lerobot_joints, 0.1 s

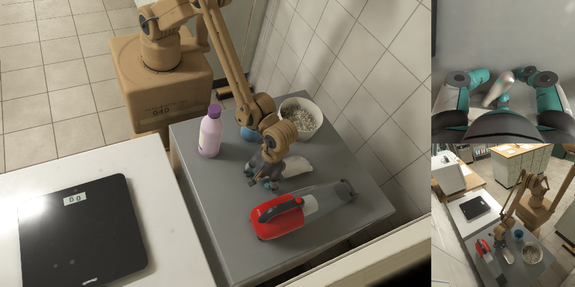R joints -15 47 132 -1 87 -165, 638 155 20, 5 0 -100, -100 0 -5, 50, tips 0 -36 119, 31 18 120, -30 18 120. Torso joints 69. Camera 949 -234 858, -47 29 -83, 38 92 10
{"j1.pos": -14.5, "j2.pos": 47.3, "j3.pos": 131.9, "j4.pos": -0.8, "j5.pos": 87.4, "j6.pos": -165.4, "grip.pos": 38, "thumb_x.pos": 0.0, "thumb_y.pos": -36.0, "thumb_z.pos": 119.3, "index_x.pos": 30.9, "index_y.pos": 17.9, "index_z.pos": 119.6, "middle_x.pos": -30.5, "middle_y.pos": 17.6, "middle_z.pos": 119.6, "t1.pos": 69.2}

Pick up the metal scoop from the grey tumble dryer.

{"j1.pos": -14.5, "j2.pos": 47.4, "j3.pos": 132.0, "j4.pos": -0.9, "j5.pos": 87.3, "j6.pos": -165.4, "grip.pos": 39, "thumb_x.pos": 0.0, "thumb_y.pos": -36.2, "thumb_z.pos": 119.1, "index_x.pos": 31.4, "index_y.pos": 18.1, "index_z.pos": 119.4, "middle_x.pos": -31.4, "middle_y.pos": 18.1, "middle_z.pos": 119.4, "t1.pos": 69.1}
